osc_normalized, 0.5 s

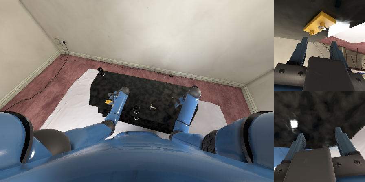R 409 -386 563, 0 1 -100, 1 -100 -1, 72. L 481 256 504, -7 70 -71, -99 -10 -1, 54. Base. Head 0 58. Camera 99 0 1318, 52 0 -85, 0 -100 0

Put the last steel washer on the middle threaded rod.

[0.000, -0.358, -0.001, 0.000, 0.000, 0.000, -0.53, 0.003, -0.013, -0.007, 0.009, 0.006, -0.003, -0.15, 0.000, 0.000, 0.000, 0.000, 0.000]
